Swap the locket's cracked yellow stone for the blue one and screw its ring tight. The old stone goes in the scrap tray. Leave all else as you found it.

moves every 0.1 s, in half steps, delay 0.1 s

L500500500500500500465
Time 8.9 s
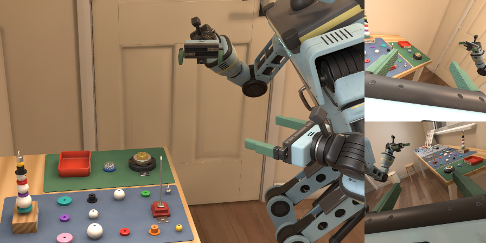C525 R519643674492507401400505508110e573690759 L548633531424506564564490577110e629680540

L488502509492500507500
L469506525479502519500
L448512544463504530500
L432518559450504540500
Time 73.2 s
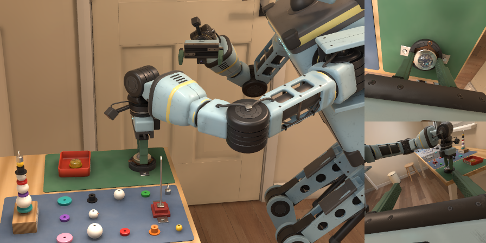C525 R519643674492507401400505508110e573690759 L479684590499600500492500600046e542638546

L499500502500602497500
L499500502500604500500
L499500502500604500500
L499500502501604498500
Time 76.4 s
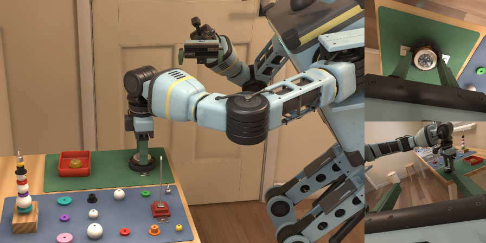C525 R519643674492507401400505508110e573690759 L479684590500600500529500404054e541633545

L500500500499394502500
L502500501499394502500
L500500500500394500500
L500500500500394500500
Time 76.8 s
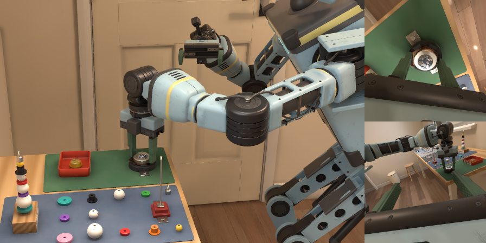C525 R519643674492507401400505508110e573690759 L479684591500600500589500454054e541633546

L500500500499394502500
L500500500499396502500
L500500500499396502500
L501500498499398502500e501500498
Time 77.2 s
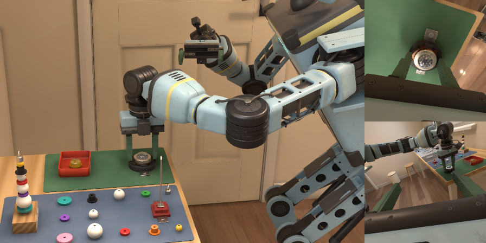C525 R519643674492507401400505508110e573690759 L479684590500600500595500530054e542635546

L500500500500430500500
L500500500500472500500
hold
hold
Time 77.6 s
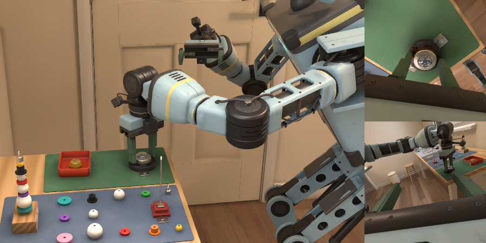C525 R519643674492507401400505508110e573690759 L479684590500600500575500566054e542635546

L500500500500500500460
L500500500500500500460
L500500500500500500460
L500500500500500500490
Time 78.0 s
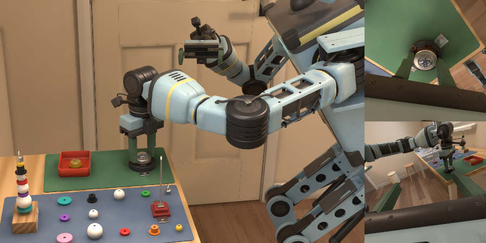C525 R519643674492507401400505508110e573690759 L479684590500600500575500566046e542635546

L500500500500502500490
L500500500500532500490
L500500500500568500500
L500500500501586498500
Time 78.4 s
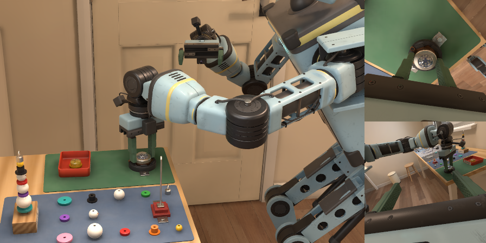C525 R519643674492507401400505508110e573690759 L479684590500600499585500553046e542635546

L500500500501590498500
L500500500501590498500
L500500500501588498500
L500500500501574498500
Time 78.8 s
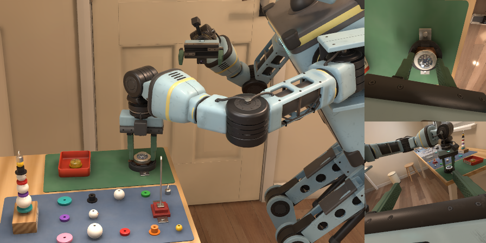C525 R519643674492507401400505508110e573690759 L479684590500600500599500489046e542634546

L500500500500554500500
L500500500500542500500
L500500500500540500500
L500500500501540498500
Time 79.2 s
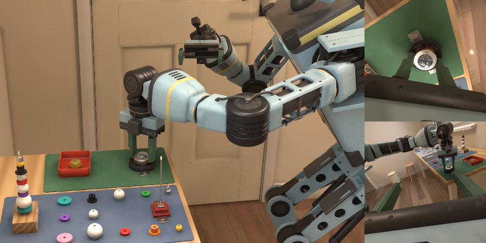C525 R519643674492507401400505508110e573690759 L479684590500600500587500451046e542634546

L500500500501540498500
L500500500500542500500
L500500500500540500500
L500500500500528500500
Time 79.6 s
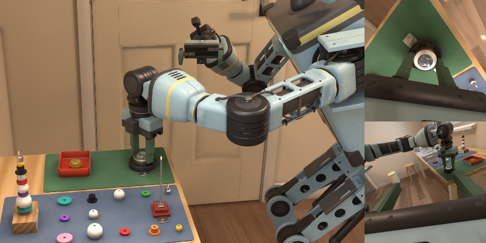C525 R519643674492507401400505508110e573690759 L479684590500600500569500427046e542633545

hold
hold
L500500500500518500500
L500500500500536500500
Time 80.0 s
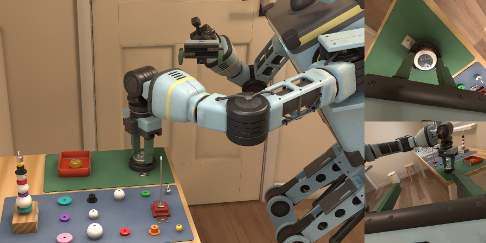C525 R519643674492507401400505508110e573690759 L479684590500600500561500421046e542633545

L500500500500542500500
L500500500500540500500
L502500501501528498500
hold
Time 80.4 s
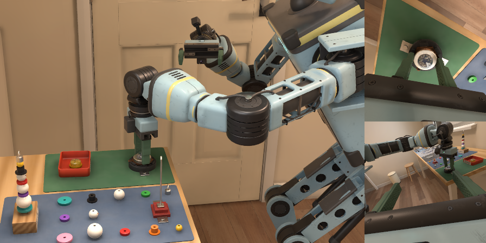C525 R519643674492507401400505508110e573690759 L479684590499600500537500407047e542633545

hold
L500500500498502499512
hold
hold
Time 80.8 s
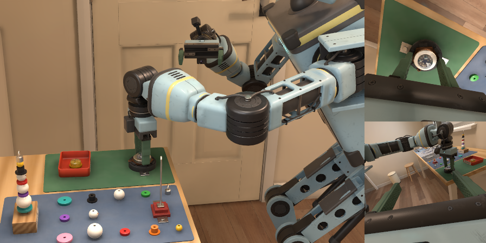C525 R519643674492507401400505508110e573690759 L479684590500600500535500406058e541633545

hold
L500498500502500501522
L500480500
L500458500499500502500
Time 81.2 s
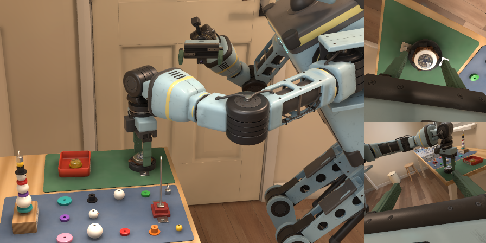C525 R519643674492507401400505508110e573690759 L479683590500600500535500406079e541633545

L500434500499500512500
L504418501499500522500
L524416501499500529500
L546424502499500532500e545468449
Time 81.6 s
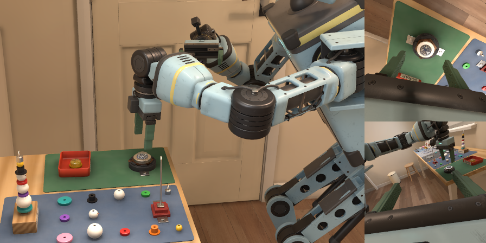C525 R519643674492506401400505508110e573690759 L480668590489599499535503406080e543628542

L559434501499500534500
L563444502498500533500
L560450502499500529500
L552456504499500522500
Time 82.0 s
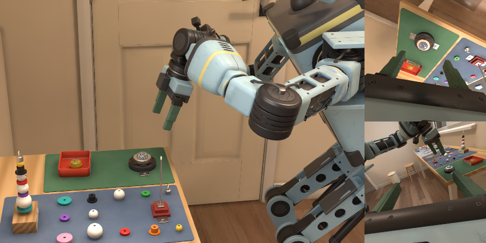C525 R519643674492506401400505508110e573690759 L493655591464593498533511406080e554622531

L539470501500500513500
L524480501500500507500
L512492501
L504498501
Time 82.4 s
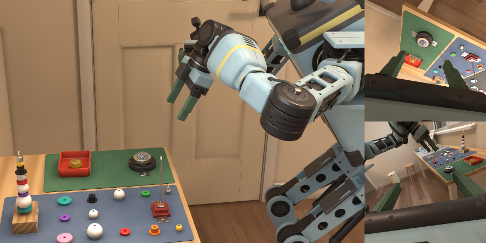C525 R519643674492506401400505508110e573690759 L501648591455589498532514406080e560620527

hold
hold
hold
hold
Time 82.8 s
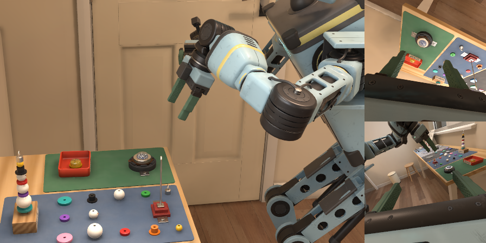C525 R519643674492507401400505508110e573690759 L501648591455589498532513406080e560620527

hold
hold
hold
hold
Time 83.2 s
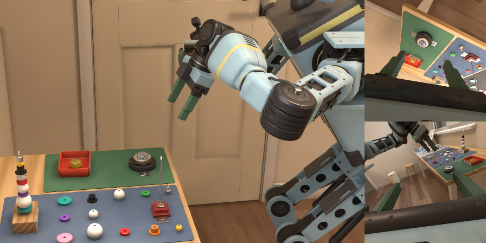C525 R519643674492507401400505508110e573690759 L501648591455590498532513406080e560620527

done
